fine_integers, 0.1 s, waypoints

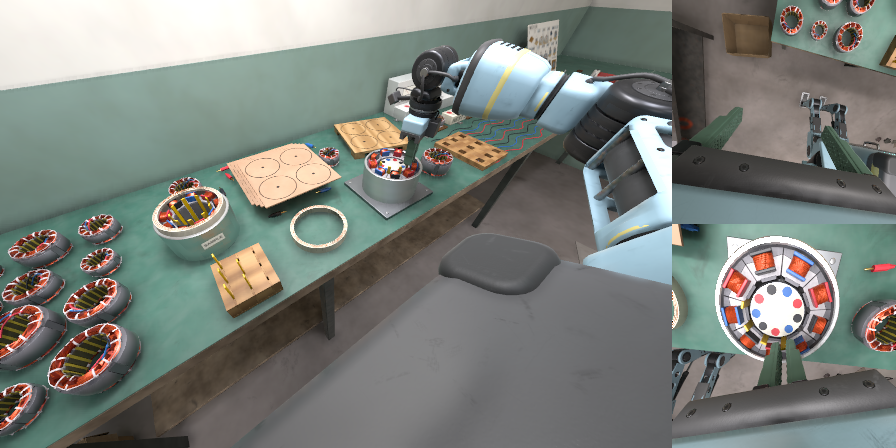R 513 -527 127, 0 1 -100, 33 -94 -1, 8. L 279 432 434, 0 0 -100, 0 -100 0, 110. Base. Head -36 48. Camera 193 -46 463, 54 -39 -74, -59 -81 0
51307,-52682,12676,-30892,-5251,9,814,27895,43233,43367,-31413,4,-44,11000,0,0,0,-6283,8384

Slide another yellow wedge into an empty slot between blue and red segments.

51306,-52681,11976,-31018,-5263,-12,1714,27883,43242,43406,-31418,7,0,11000,25,-22,-1,-6199,8317
